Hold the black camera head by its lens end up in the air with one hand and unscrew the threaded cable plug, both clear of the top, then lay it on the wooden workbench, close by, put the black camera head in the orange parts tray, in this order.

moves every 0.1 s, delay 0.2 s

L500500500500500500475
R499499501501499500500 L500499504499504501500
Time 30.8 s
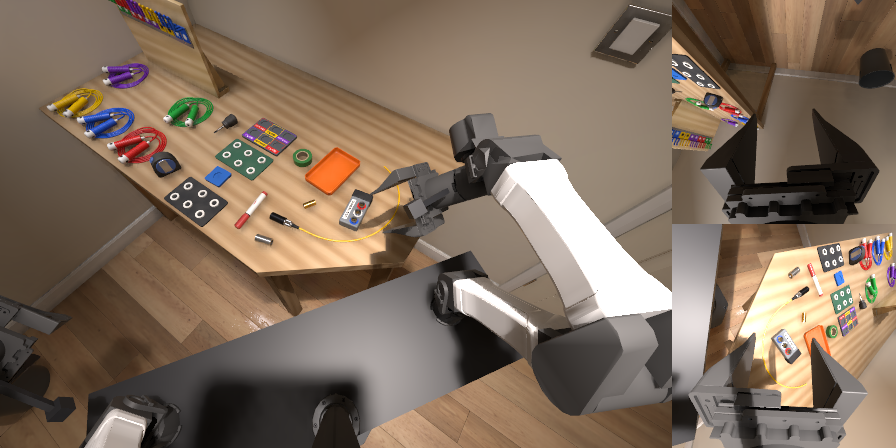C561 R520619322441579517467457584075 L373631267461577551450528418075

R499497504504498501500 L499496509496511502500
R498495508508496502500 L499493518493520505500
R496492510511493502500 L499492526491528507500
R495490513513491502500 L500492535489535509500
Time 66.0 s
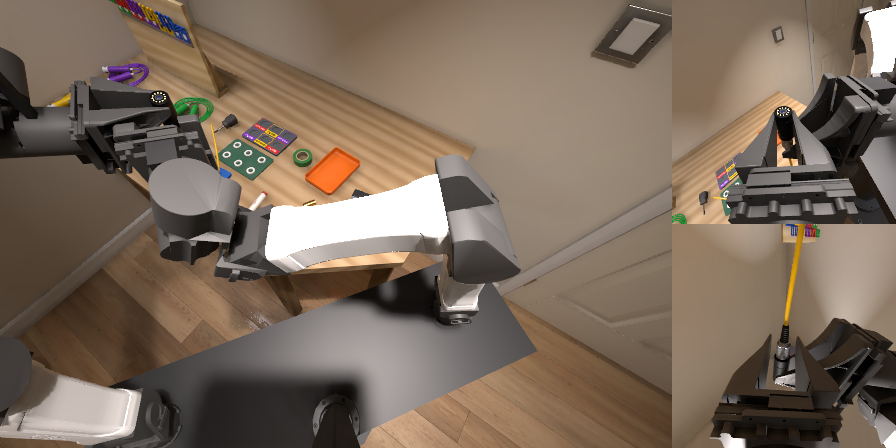C561 R443572329470488595407484468033 L446557326591524533531510405022

R499500501503486499500
R497499501505475498500
R495499501507465497500
R494499500508456497500
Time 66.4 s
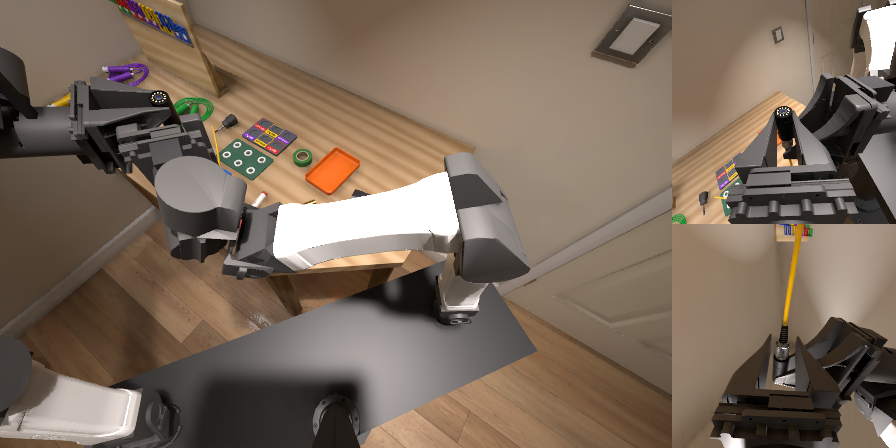C561 R443571329463486592409485461033 L446557326591524532531510405022

R494501498509449496500
R494501495510444495500
R495502494510441494500
R496501492511440494500
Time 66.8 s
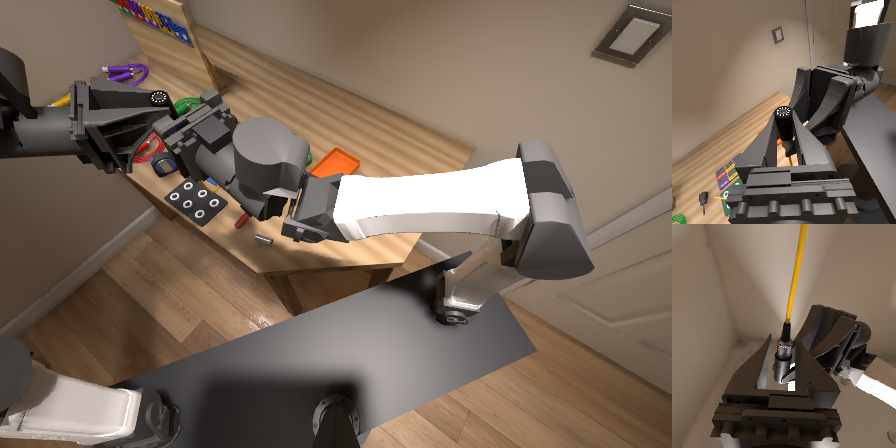C561 R440570330421478558442495419033 L446557326591524532531510405022

R498501493510444494500
R500503494509449494500
R501504496508457495500
R501503498506467496500
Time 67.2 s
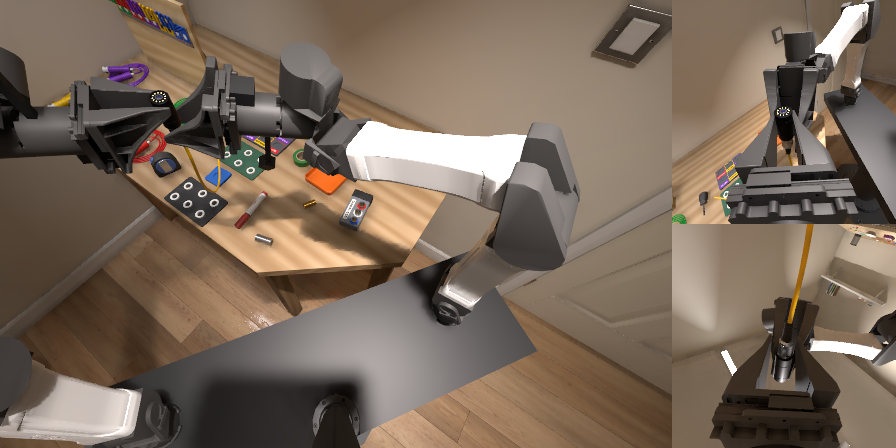C561 R438569327403480483515511402033 L446557326591524532531510405022

R501503499505476497480
R501503499503487498500
hold
hold
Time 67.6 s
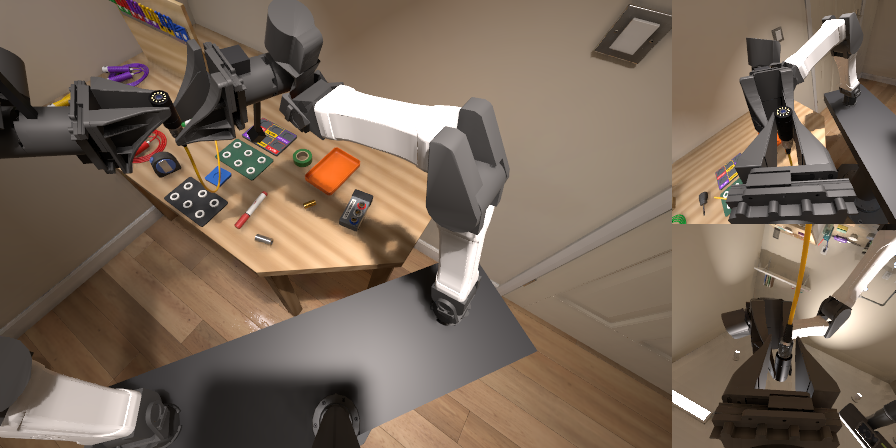C561 R438569326421488440558517420024 L446557326592524532531510405022

R499503501500501499500
R499502502498506499495
R499502503496514500500
R499502504494525501500
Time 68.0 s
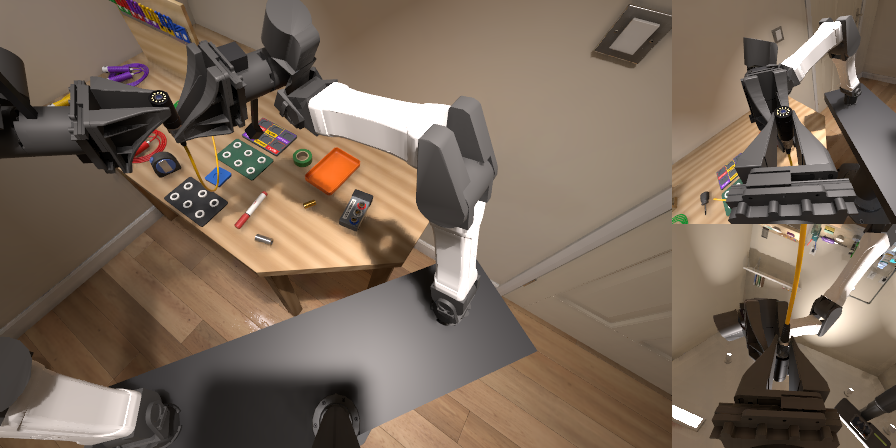C561 R438569325424489436561519423017 L446557326591524533531511406022

R500502505492535502500
R500502506490545502500
R502502507488552503500
R503502507488557504500
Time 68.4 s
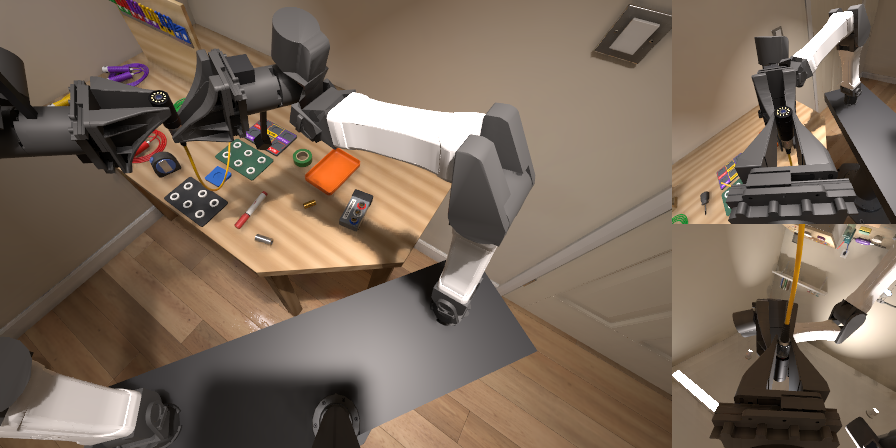C561 R439569326409485461537515408017 L446557326591524533531511406022

R506502506488560505500
R507503504488559505500
R508504502488557505500
R507505498489550504500
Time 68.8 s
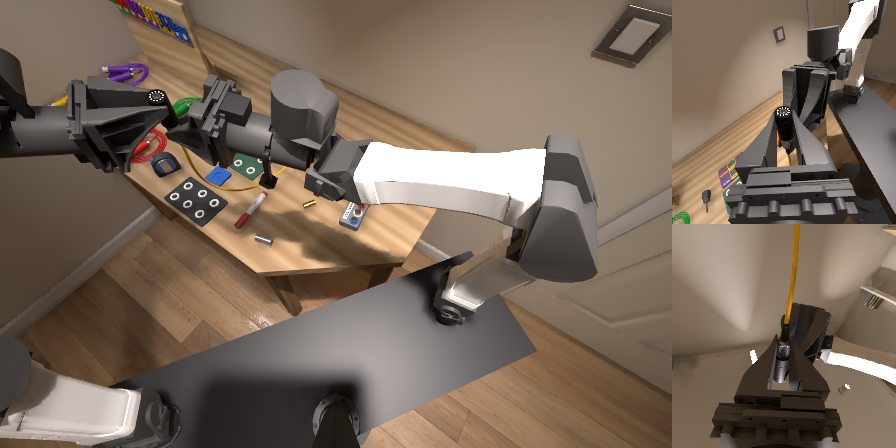C561 R439570329408480533467501406017 L446557327591524533532511406022

R506506497491543504500
R503506497493533502500
R501506498495523501500
R500506498497512499500
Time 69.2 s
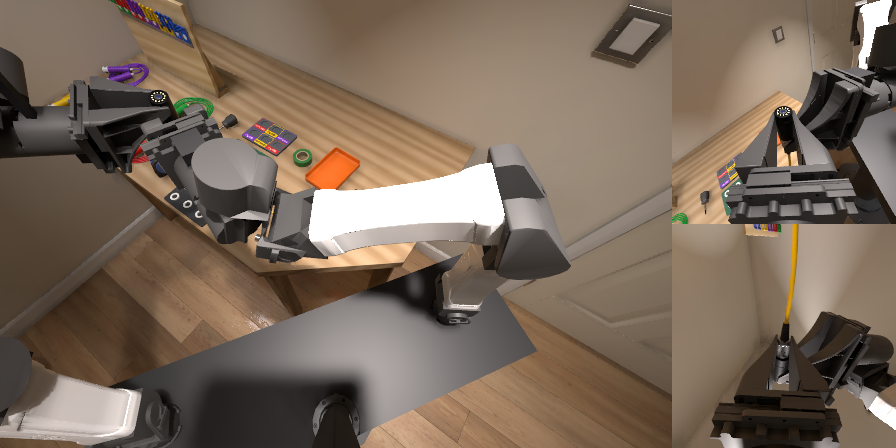C561 R442570329451484586415486449017 L446557326591524533531511406022

R500506499499505498500
hold
hold
hold
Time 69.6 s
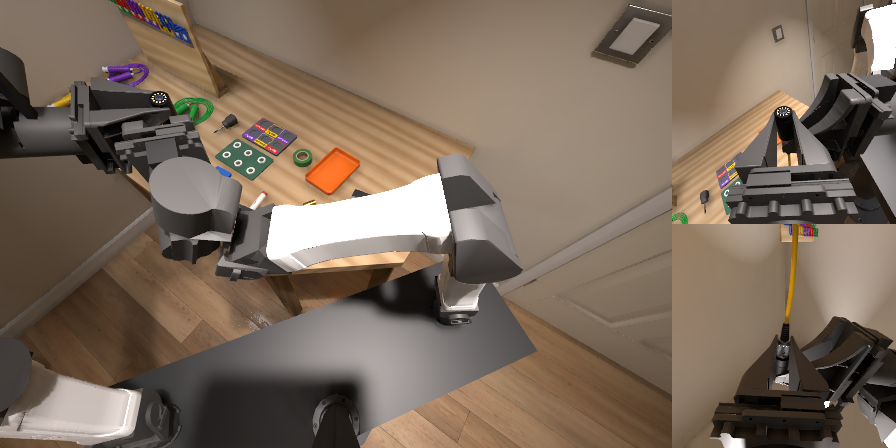C561 R443571329470487594407482468017 L446558326591525533531510406022

hold
hold
hold
hold
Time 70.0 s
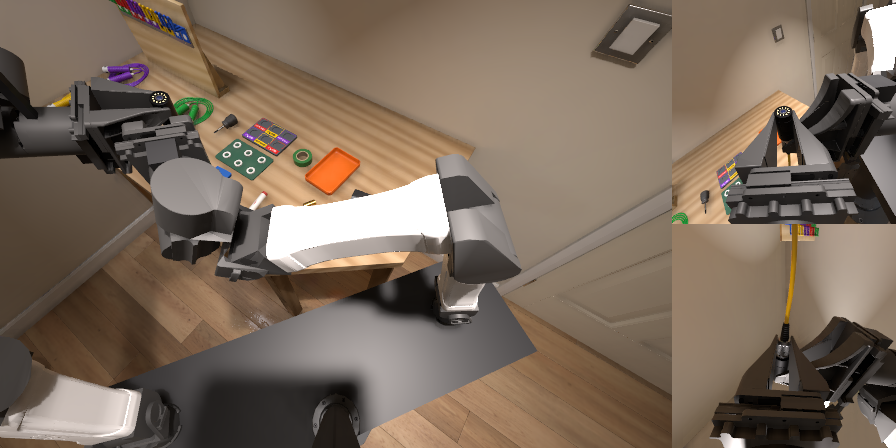C561 R443571329470487594407483468017 L446558326591525533531511406022

hold
hold
R501503501500501499516
hold
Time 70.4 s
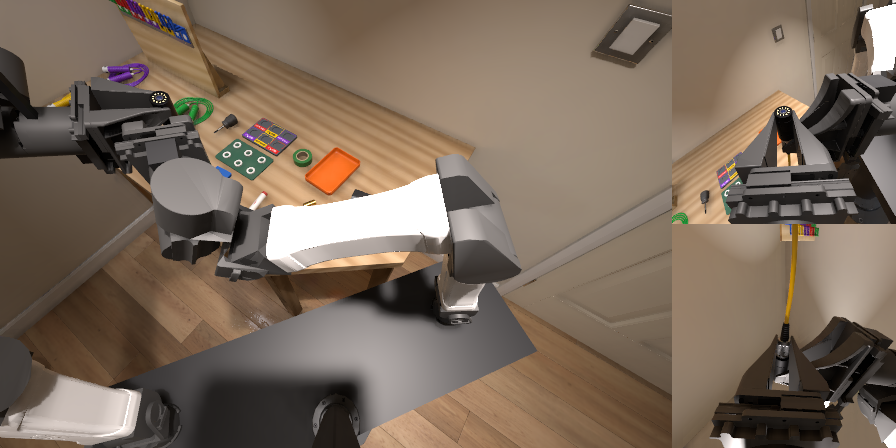C561 R443571329470487594407483468017 L446558326591525533531511406022

R500502500
hold
R500500501500498500500
R500500501502491499500
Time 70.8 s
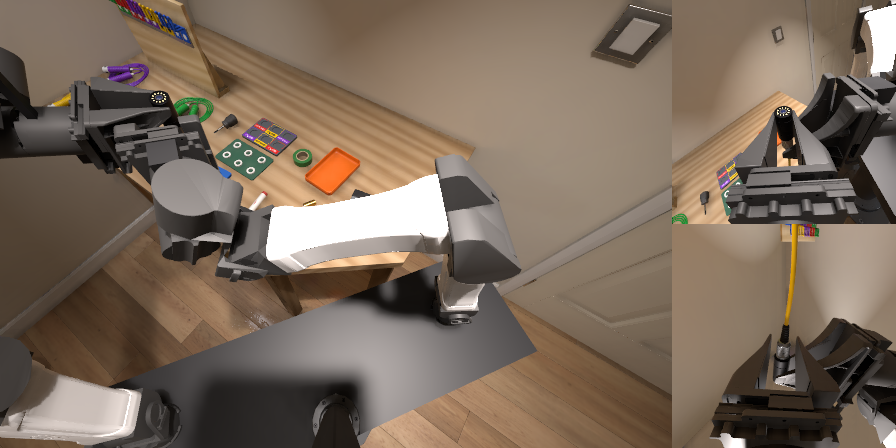C561 R443572329470487594407484468033 L446557326591524533531511405022

R498499501504481498500
R497498501505470498500
R495499500507460497500
R494500499508452496500
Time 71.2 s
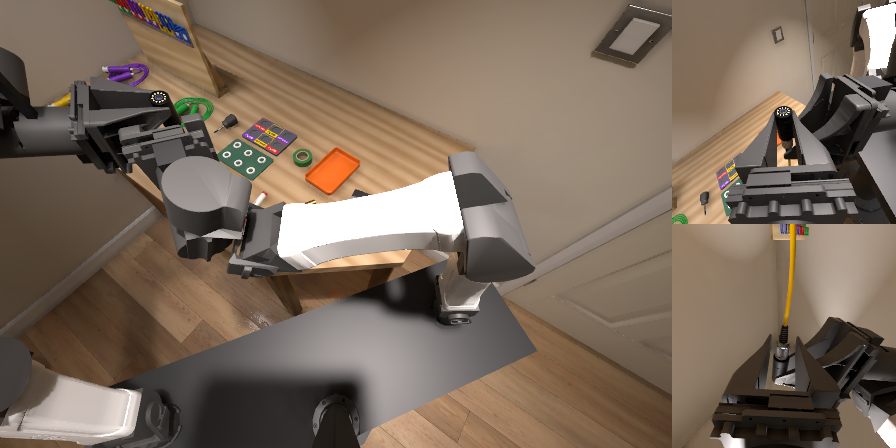C561 R442571329459485590411486457033 L446557326591524533531511405022

R493501497509446495500
R494501495510443495500
R495502493511442494500
R497502492510443494500
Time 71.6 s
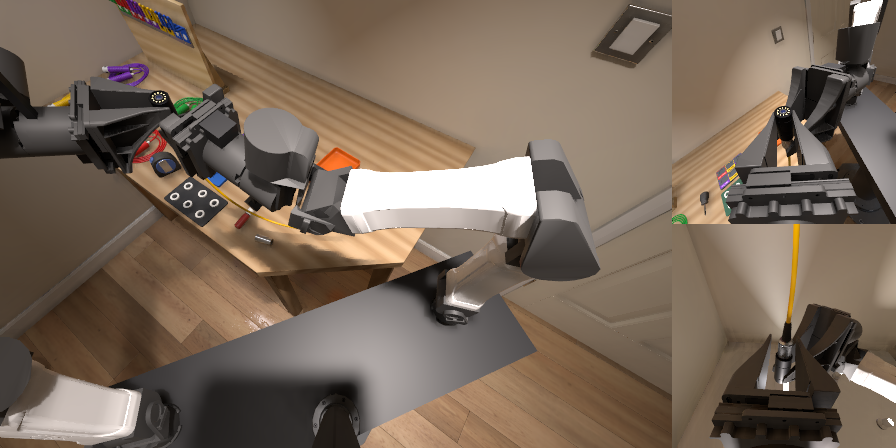C561 R440570330416478549450497413033 L446557326591524533531511405022

R499504494509446493500
R501505495508452494500
R502504497507461495500
R501504498506472496500
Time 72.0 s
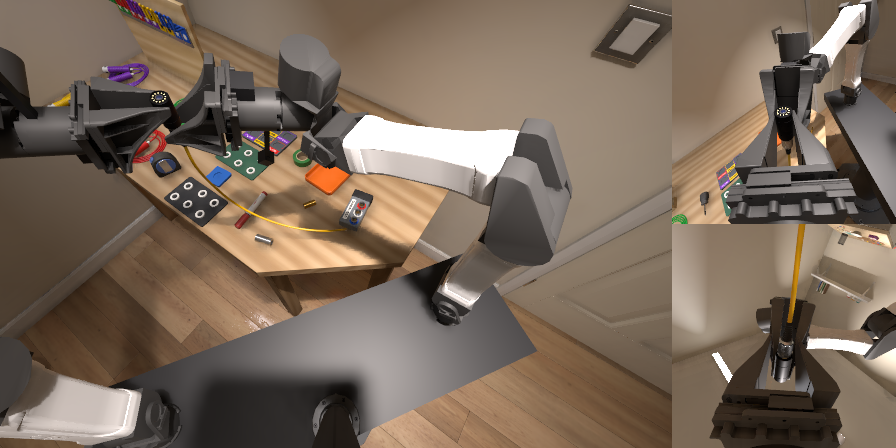C561 R438568327405481476522512403033 L446557326591524533531511405022

R501504499504483497480
R500503499502492498500
R500502500
hold
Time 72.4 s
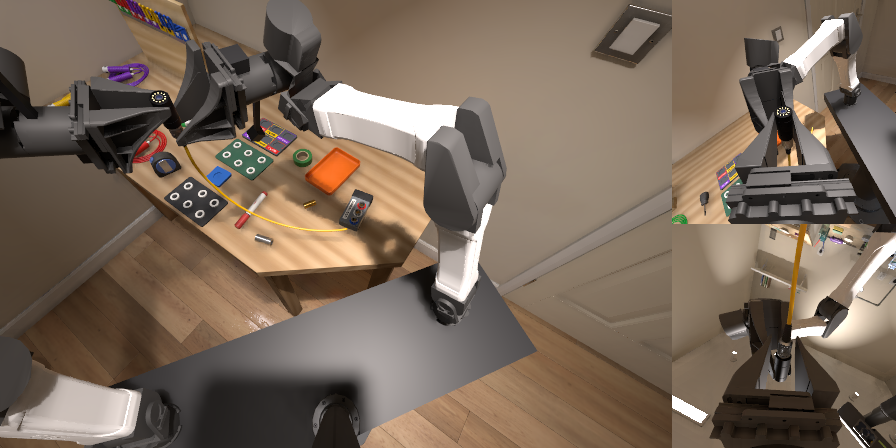C561 R438569326422489439559518421022 L446557326591524533531511405022

R499501501499503500500
R499501502497509500495
R499501503495519501500
R500502505493530502500
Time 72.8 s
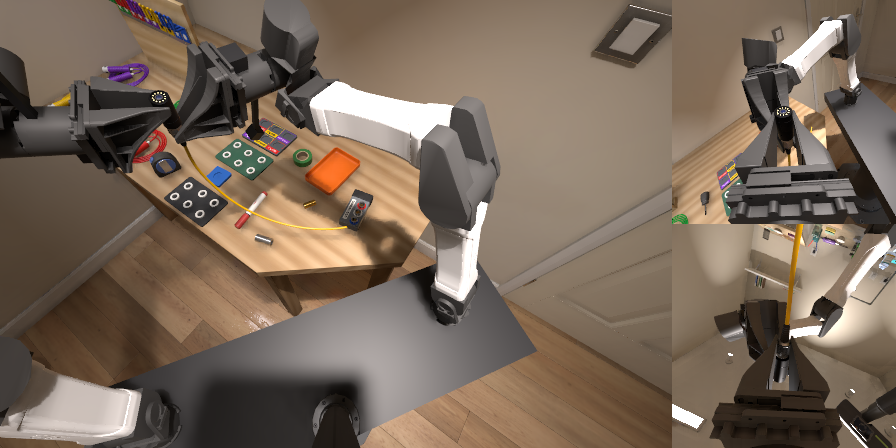C561 R438569326422489438560518422017 L446557326591524533531511406022

R500502506491541503500
R501502507489549503500
R503502507488555503500
R505502506487559504500
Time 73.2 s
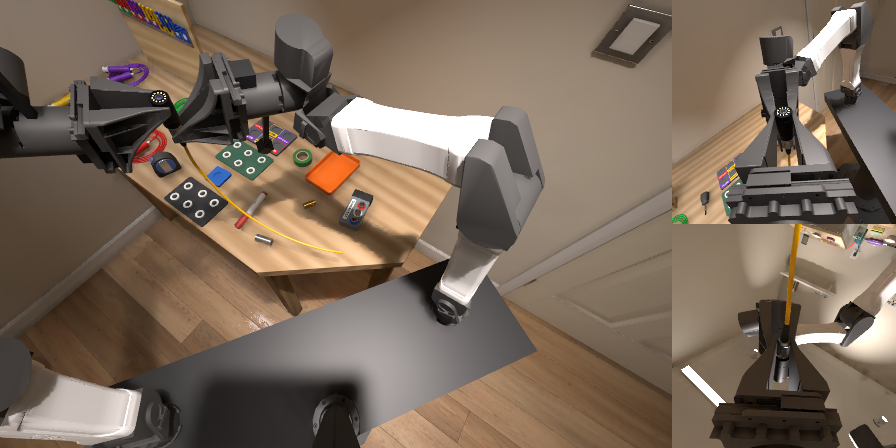C561 R438569327407484468530514406017 L446557326591524533531511406022

R507503505487560505500
R507504503488558505500
R507504499489553505500
R505505498490547504500
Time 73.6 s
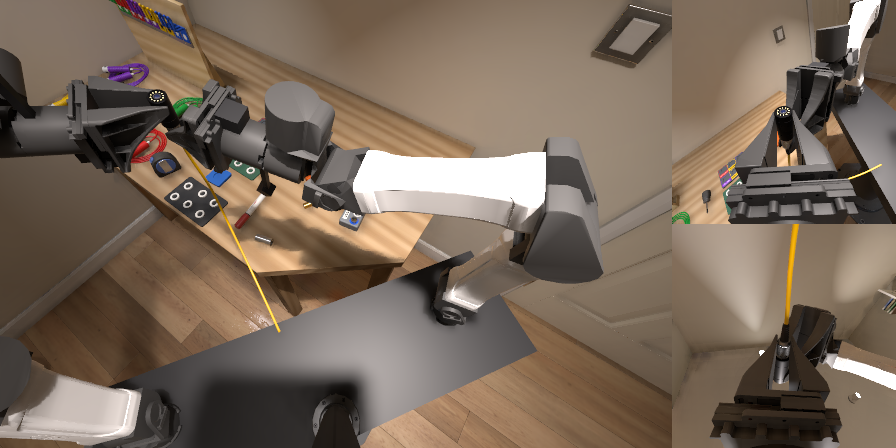C561 R440570329412480543456499410017 L446557327591524533531511406022

R504506497492537503500
R502507497494527501500
R501507498496517499500
R500507499498509498500
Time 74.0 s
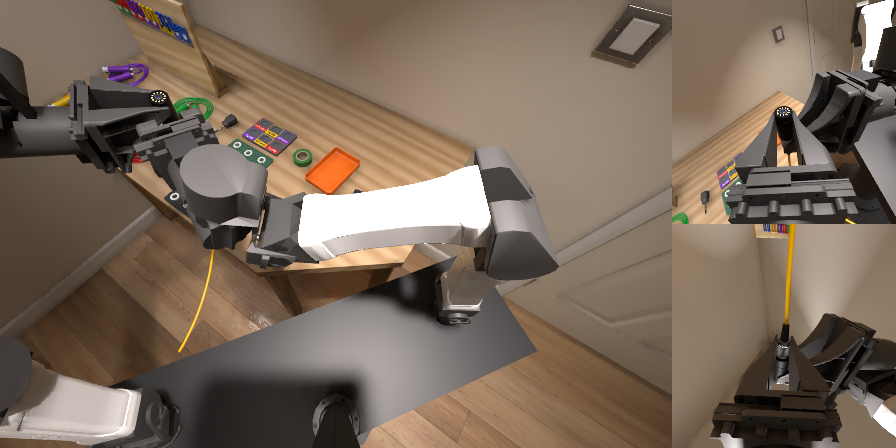C561 R442571329456484589412485454017 L446557326591524533531511406022

hold
hold
hold
hold
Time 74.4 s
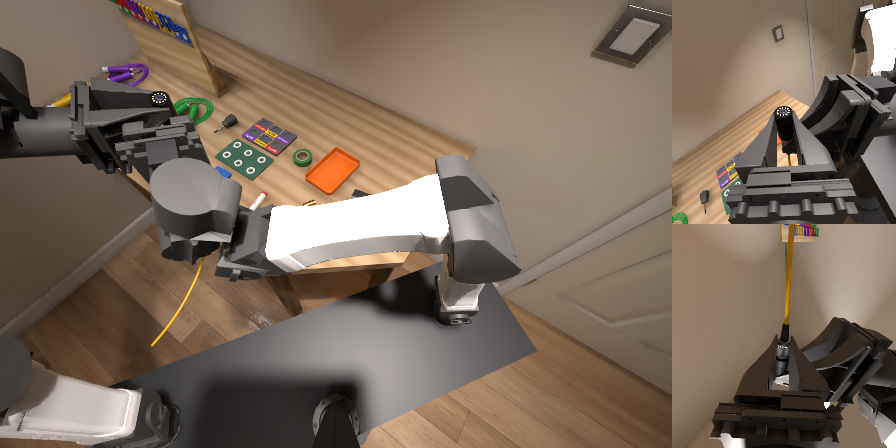C561 R443571329470487595407483468017 L446558326591525533531511406022

hold
hold
hold
hold
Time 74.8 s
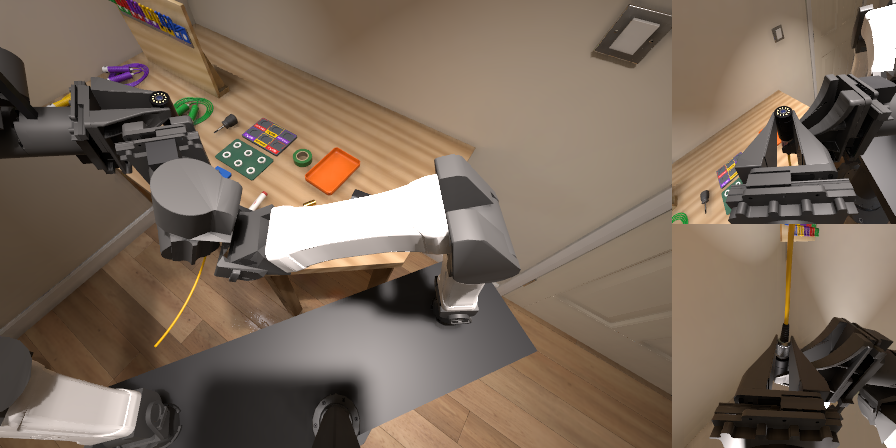C561 R442572329470487594407483468017 L446558326591525533531511406022

R501503501500501499516
hold
hold
hold
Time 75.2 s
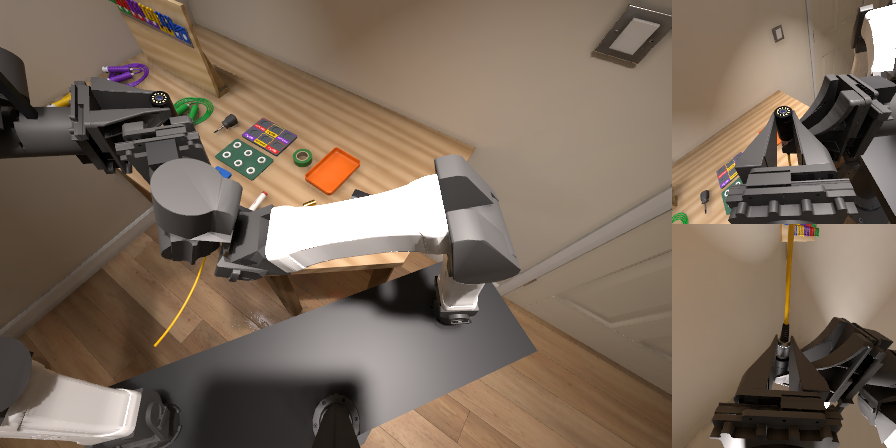C561 R443572329470487595407483468021 L446558326591525533531511406022

R500502500500500499500
R500502501501495499500
R499501501503487498500
R498499501505476498500
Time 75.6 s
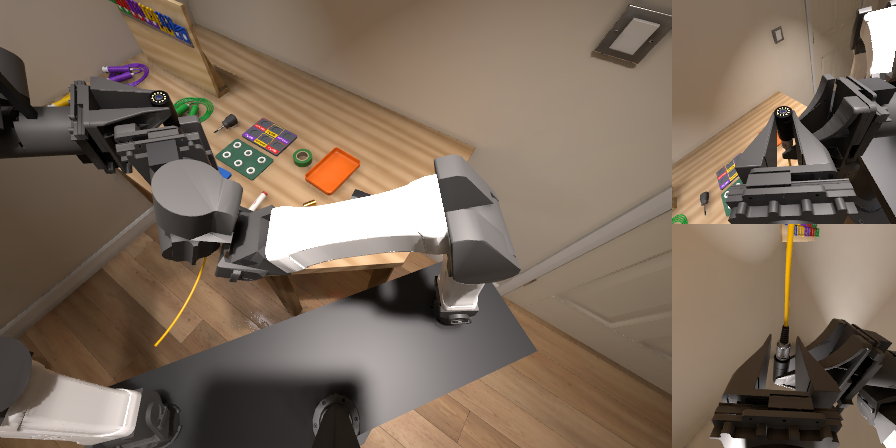C561 R443572329469487594407484468033 L446557326591524533531511405022

R496499501506467498500
R494499500507458497500
R493500498508451496500
R494500496509446495500
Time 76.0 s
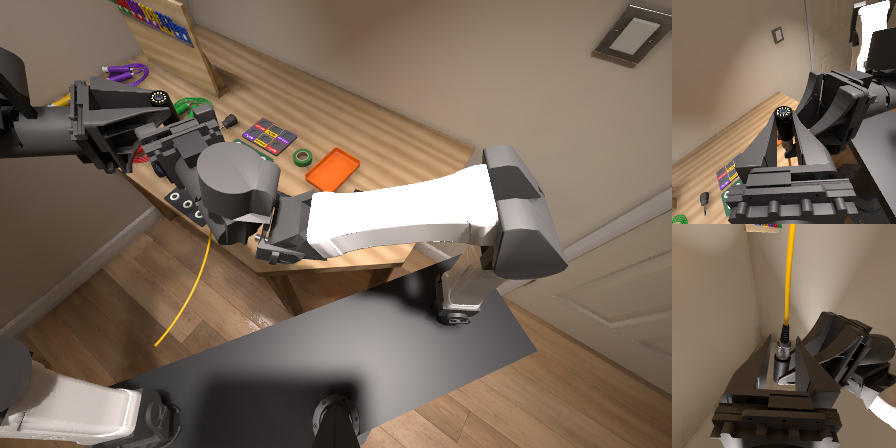C561 R442571330440481578422489438033 L446557326591524532531511405022

R495501495510443494500
R496501493510444494500
R498501493510446495500
R500503495509452494500
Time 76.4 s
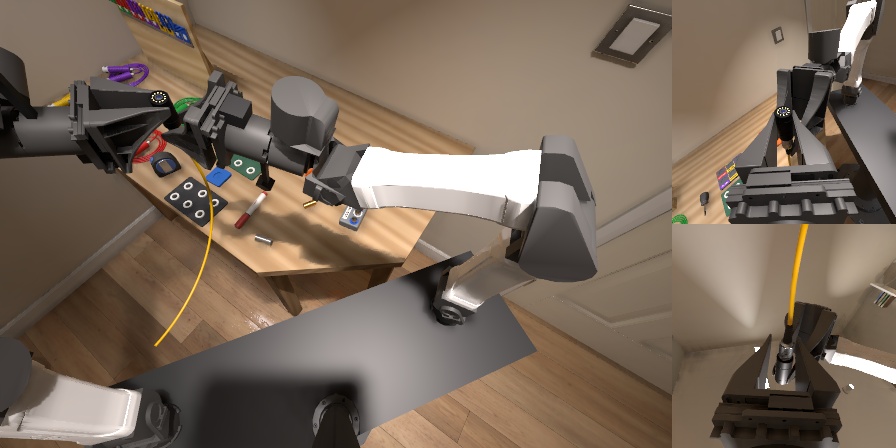C561 R439569329404478517482504402033 L446557326591524532531511405022

R501504496507459495500
R501503497505469496500
R500503498504478497480
R500502499503488498500
